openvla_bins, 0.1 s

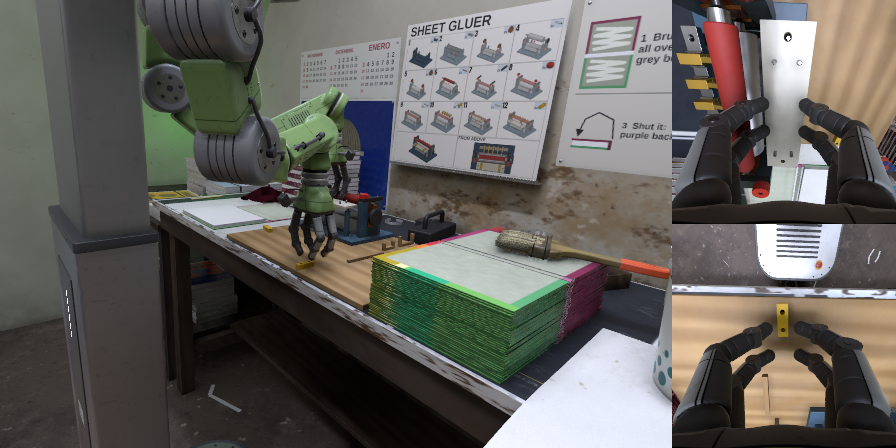R -54 59 922, -5 97 25, -68 -21 70, 23, tips 18 -20 147, 18 19 147, -18 19 146, -18 -19 146. L -19 -83 1176, -4 97 25, -75 14 -65, 32, tips 18 24 146, 18 -25 147, -18 -25 147, -18 26 146. Base. Camera 1185, 5 -97 -25

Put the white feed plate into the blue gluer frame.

128 128 128 128 128 128 46 128 128 128 128 128 128 128 128 128 128 128 128 128 130 128 132 129 125 35 128 128 128 128 128 128 128 128 128 128 128 128 128 128 128
